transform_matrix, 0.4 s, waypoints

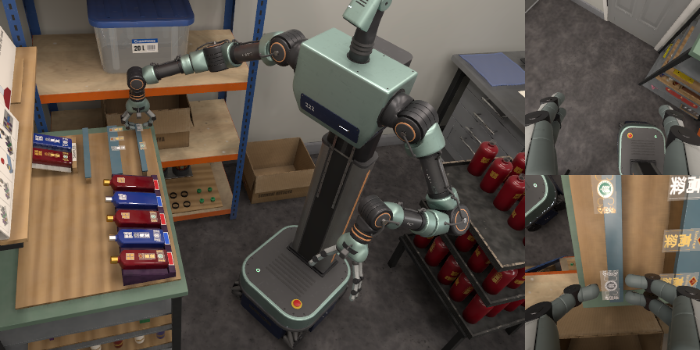R 339 -706 49, 2 -1 -100, 86 -50 2, 31, tips 0 -25 129, 12 23 131, -12 23 131. L 421 309 212, 43 0 -90, 0 -100 0, 126, tips 0 75 145, 12 -74 147, -12 -74 147. Base. Camera 1190 547 1331, -58 -41 -71, -67 73 13
right matrix: 0.504 0.864 0.017 0.339 0.864 -0.504 -0.008 -0.706 0.002 0.018 -1.000 0.049; gripper: 0.031; thumb: 0.000 -0.025 0.129; index: 0.012 0.023 0.131; middle: -0.012 0.023 0.131
left matrix: 0.901 0.003 0.433 0.421 0.003 -1.000 0.000 0.309 0.433 0.001 -0.901 0.212; gripper: 0.126; thumb: 0.000 0.075 0.145; index: 0.012 -0.074 0.147; middle: -0.012 -0.074 0.147
base: 0.000 0.000 0.000

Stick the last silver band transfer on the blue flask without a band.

right matrix: 0.505 0.863 0.016 0.339 0.863 -0.504 -0.008 -0.706 0.001 0.018 -1.000 0.044
left matrix: 0.901 0.003 0.433 0.421 0.003 -1.000 0.000 0.309 0.433 0.002 -0.901 0.212
